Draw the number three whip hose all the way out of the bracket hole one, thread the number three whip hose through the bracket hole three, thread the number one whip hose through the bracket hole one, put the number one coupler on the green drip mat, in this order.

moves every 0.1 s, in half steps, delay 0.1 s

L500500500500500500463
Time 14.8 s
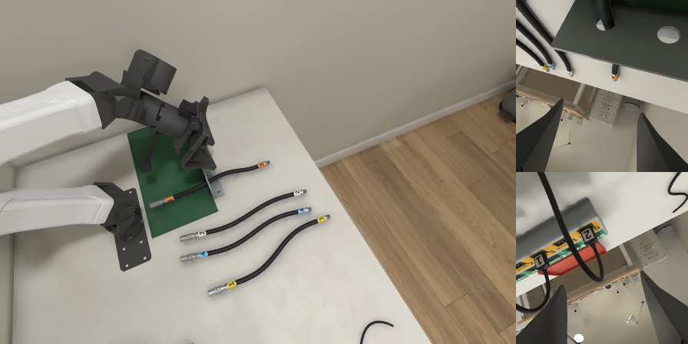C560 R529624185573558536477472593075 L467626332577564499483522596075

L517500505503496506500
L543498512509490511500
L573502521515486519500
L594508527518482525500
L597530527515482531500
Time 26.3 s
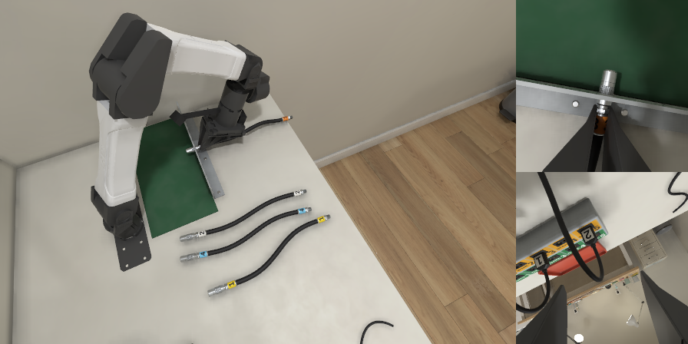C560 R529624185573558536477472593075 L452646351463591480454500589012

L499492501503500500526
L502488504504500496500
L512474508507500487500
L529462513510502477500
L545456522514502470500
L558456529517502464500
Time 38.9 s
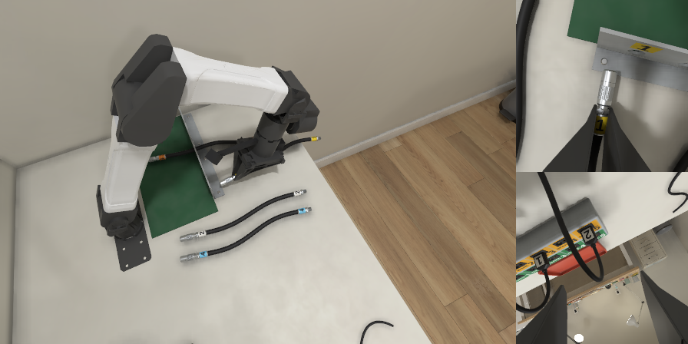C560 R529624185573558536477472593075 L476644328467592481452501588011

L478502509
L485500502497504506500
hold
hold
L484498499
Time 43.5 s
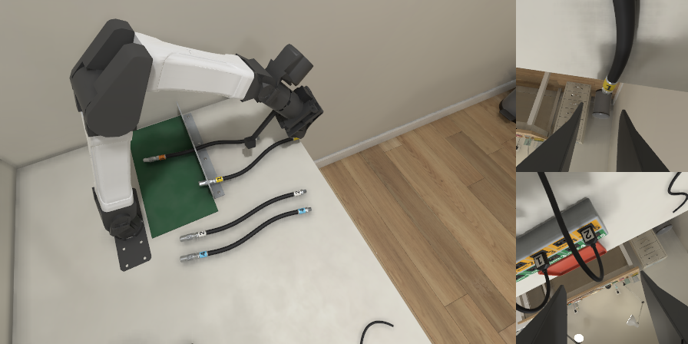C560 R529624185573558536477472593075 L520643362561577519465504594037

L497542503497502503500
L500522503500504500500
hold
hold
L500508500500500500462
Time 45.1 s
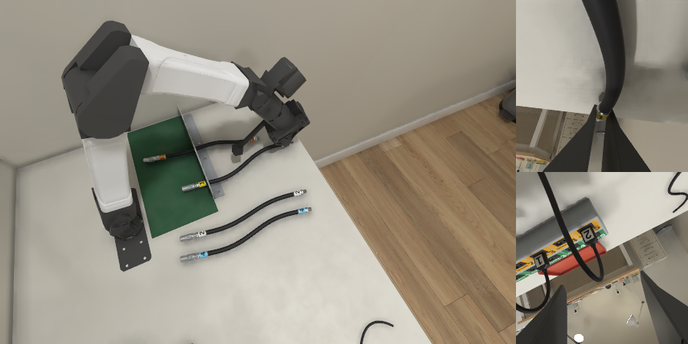C560 R529624185573558536477472593075 L510648354553584513471504596011

L428508439495512520500
L438512446496508516500
L454514458498504511500
L474508476
L487504488499500504500
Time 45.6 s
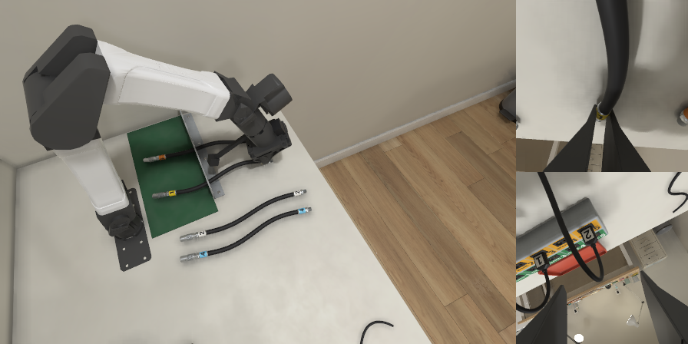C560 R529624185573558536477472593075 L496649341543590506478503598011

hold
hold
L493498493500498503540
L494492495500498503540
L494470497500494497540
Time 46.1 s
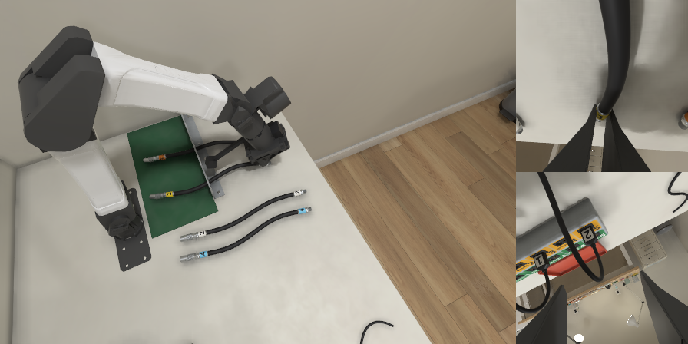C560 R529624185573558536477472593075 L496649340542590507478503598033

L496444504502488491540
L501424520506484481524
L502420540509482473500
L496428554509482470500
L494434560510482468500
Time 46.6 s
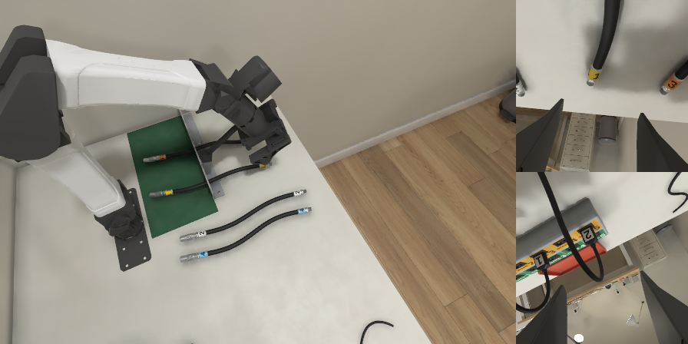C560 R529624185573558535477472593075 L495635346554583516468503595075

L490440558509482470500
L490440558509482470500
L489446553509484473500
L492452544509486476500
L494470527505492483500
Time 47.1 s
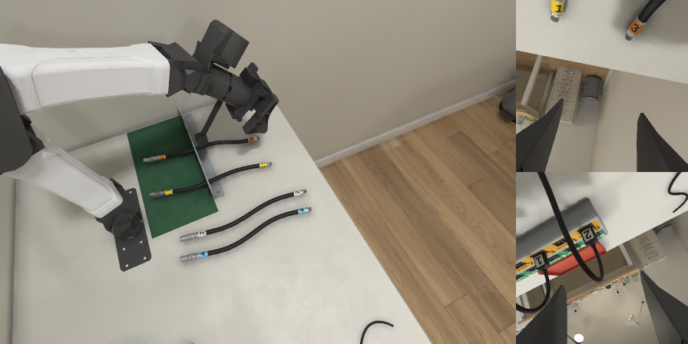C560 R529624185573558536477472593075 L493623358566569528457504590075

hold
hold
L500498500
hold
hold
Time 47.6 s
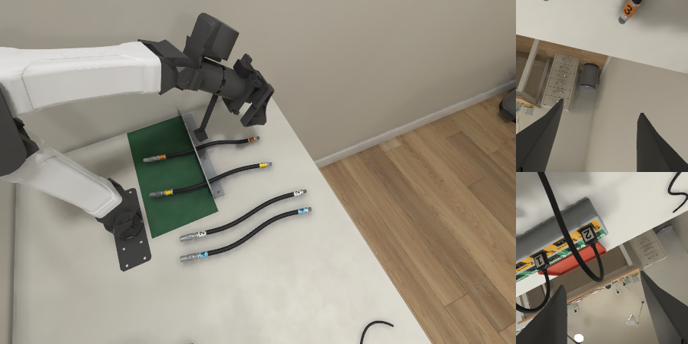C560 R529624185573558536477472593075 L493620360569565531455505589075

hold
hold
hold
hold
hold
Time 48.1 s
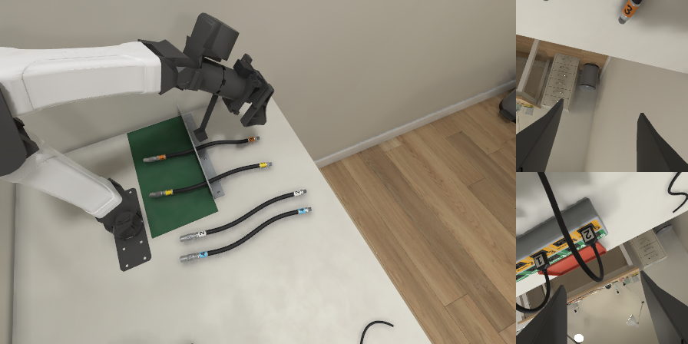C560 R529624185573558536477472593075 L493620360569565531455505589075

done
